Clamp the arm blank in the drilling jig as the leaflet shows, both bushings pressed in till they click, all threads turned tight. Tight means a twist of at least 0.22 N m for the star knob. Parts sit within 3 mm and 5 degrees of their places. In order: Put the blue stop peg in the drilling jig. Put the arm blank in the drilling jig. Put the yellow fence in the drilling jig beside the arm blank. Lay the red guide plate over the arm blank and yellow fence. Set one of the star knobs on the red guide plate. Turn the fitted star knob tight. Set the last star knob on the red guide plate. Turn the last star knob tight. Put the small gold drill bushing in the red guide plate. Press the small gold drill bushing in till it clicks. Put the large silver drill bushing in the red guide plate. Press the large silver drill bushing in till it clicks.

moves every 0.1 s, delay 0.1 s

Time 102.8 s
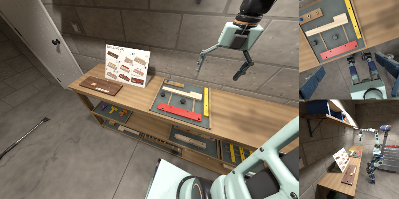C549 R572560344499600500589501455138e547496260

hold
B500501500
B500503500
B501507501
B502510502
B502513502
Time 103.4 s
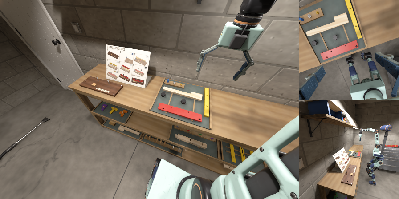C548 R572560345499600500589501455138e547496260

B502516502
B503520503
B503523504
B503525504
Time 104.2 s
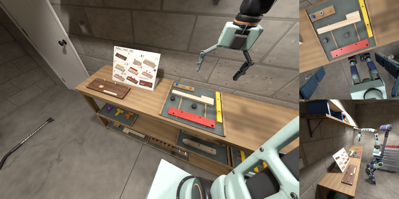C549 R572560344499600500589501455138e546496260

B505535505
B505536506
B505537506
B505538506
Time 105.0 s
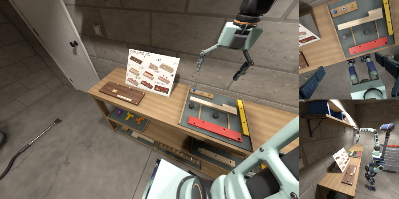C549 R572560344499600500589501455138e547496260

B505537505
B505536505
B505534505
B505533505
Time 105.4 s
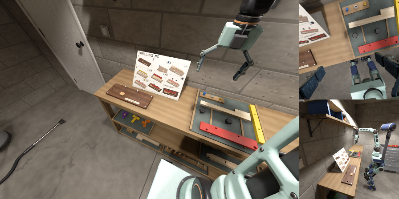C549 R572560344499600500589501455138e547496260

B505532505
B504529505
B503526504
B503524503
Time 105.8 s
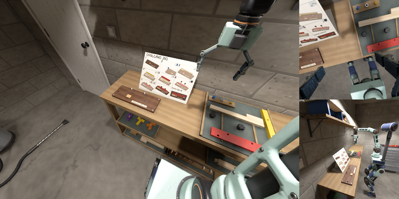C549 R572560344499600500589501455138e547496260

B503522503
B503519503
B502516503
B502513502
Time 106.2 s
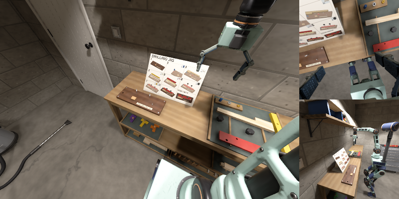C549 R572560344499600500589501455138e547496260

B501510501
B501506501
hold
hold
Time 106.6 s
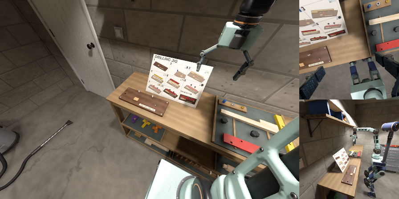C549 R572560344499600500589501455138e547496260

hold
hold
R511506504501500500500
R524514509502500499488
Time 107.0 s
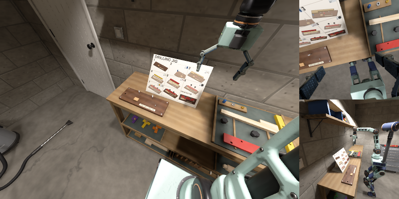C549 R572560344499600500589501455138e547496260

R536523513502500499500
R543528515503500498468
R547533517503500498500
R547535517503500498464
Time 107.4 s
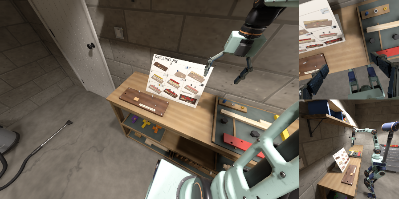C549 R587569350501600503589501455115e551498266

R548537518504500498500
R547537518505500498460
R546537516504500497468
R546538517504500497467
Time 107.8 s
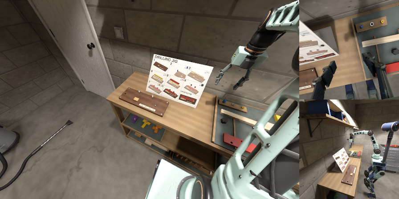C549 R607585357503600508589501455074e559504277

R544539517504500498500
R543540516504500498500
R541541515504500498500
R536540514503500498500
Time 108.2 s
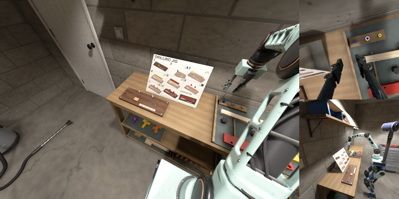C549 R627602364505599512589501455041e571513287

R523535509502500498500
R510530505502500498500
R502518502
R500510501
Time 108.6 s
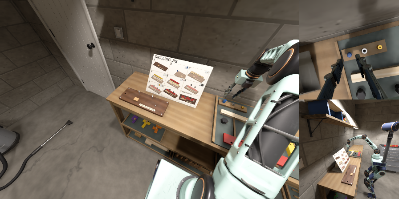C549 R638618368507599515589500455041e578522293

R500504501
hold
R499500500
hold
